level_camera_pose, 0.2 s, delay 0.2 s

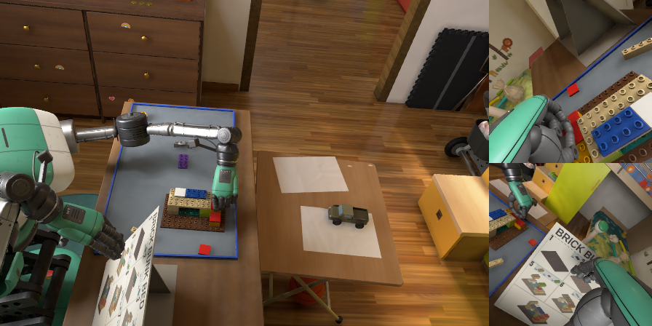R -240 790 504, 0 100 0, 100 0 3, 96, tips 15 -12 123, 21 106 124, 4 106 125, -13 107 122, -28 104 102. L 31 989 789, -1 100 0, 2 0 100, 0, tips 17 -41 105, 19 -51 106, 6 -43 70, -10 -40 61, -21 -40 55. Base. Camera 1821, 8 71 70, 99 -11 0
R440698376500600500600500503096t500500500i500500500m500500500r500500500l500500500 L508747447499600500502500600000t500500500i500500500m500500500r500500500l500500500 B500500500

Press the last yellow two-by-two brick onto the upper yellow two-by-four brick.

R440697376500600500600500503096 L508743447500600500502500600008t501510501i498487502m500500504r500500505l500500503
